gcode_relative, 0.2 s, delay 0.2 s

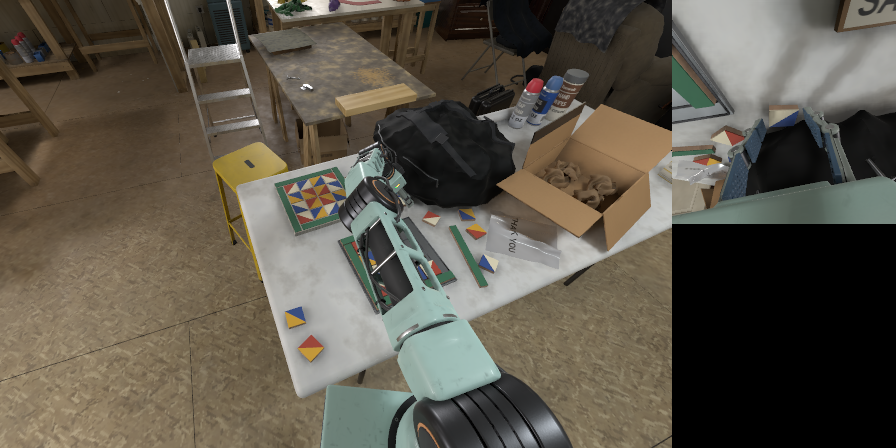R 785 -27 34, 31 -45 -84, 81 59 -1, 68. Base. Camera -4 142 799, 64 6 -77, 9 -100 0

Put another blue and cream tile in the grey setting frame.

G91 G1 X0.3 Y-0.1 Z-0.5
